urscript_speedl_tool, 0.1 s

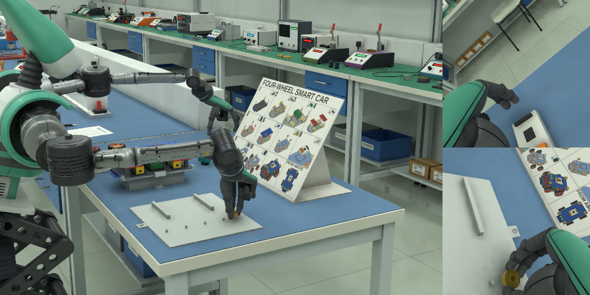R 23 561 1425, 0 100 0, 34 0 94, 17, tips 15 30 124, 24 63 126, 6 62 125, -10 41 57, -21 40 52. L 0 543 2173, 0 100 0, -92 0 -40, 89, tips 15 5 124, 24 -99 125, 6 -99 125, -10 -40 66, -22 -39 60. Base. Camera 583, 0 27 96, 100 1 0

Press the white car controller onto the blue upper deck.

speedl(in_tool([0.012, 0.016, -0.118, 0.08, -0.03, -0.18]), a=5) # right
rq_move(250) # right
set_thumb([0.000, 0.000, 0.000]) # right
set_index([0.000, 0.000, 0.000]) # right
set_middle([0.000, 0.000, 0.000]) # right
set_ring([0.000, 0.000, 0.000]) # right
set_little([0.000, 0.000, 0.000]) # right
speedl(in_tool([0.000, 0.000, 0.000, 0.00, 0.00, 0.00]), a=5) # left
rq_move(19) # left
set_thumb([0.000, 0.000, 0.000]) # left
set_index([0.000, 0.000, 0.000]) # left
set_middle([0.000, 0.000, 0.000]) # left
set_ring([0.000, 0.000, 0.000]) # left
set_little([0.000, 0.000, 0.000]) # left
set_base([0.000, 0.000, 0.00])
